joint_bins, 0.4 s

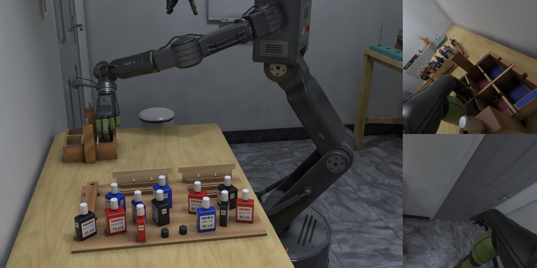R joints 116 10 -80 100 -99 100 -92, 424 52 386, 0 0 -100, 100 0 0, 96, tips 15 -12 123, 21 106 124, 4 106 125, -13 107 122, -28 104 102. L joints 68 55 -83 51 50 -94 116, 455 622 45, -8 4 -100, 46 -88 -7, 9, tips 16 -34 124, 24 -59 125, 6 -58 125, -10 -43 56, -22 -42 51. Torso joints 427. Base. Camera -342 1798 611, 34 -86 -37, -93 -36 0

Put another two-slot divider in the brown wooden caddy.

128 128 128 129 128 128 128 255 128 128 128 128 128 128 128 128 128 128 128 128 128 128 128 139 157 135 173 127 103 130 39 128 130 128 128 126 128 128 124 128 128 129 133 128 128 130 128 128 128 128
